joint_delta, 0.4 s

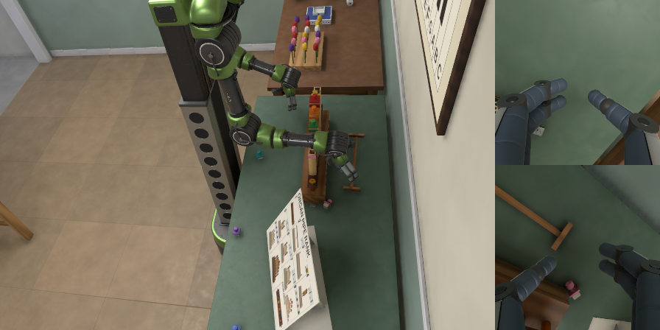R joints 9 -1 95 26 -103 41, 493 -235 131, 36 -6 -93, 58 -77 27, 51, tips 0 -35 146, 12 34 147, -12 34 147. L joints -15 -31 107 -32 -100 -53, 214 245 62, 0 0 -100, -35 94 0, 25, tips 0 22 145, 12 -21 147, -12 -21 147. Torso joints 764. Base. Camera 463 -1308 1481, -21 62 -76, 98 16 -14

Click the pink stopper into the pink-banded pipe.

R568495459579567723501t500500500i500500500m500500500 L500500500500500500501t500500500i500500500m500500500 B500500500
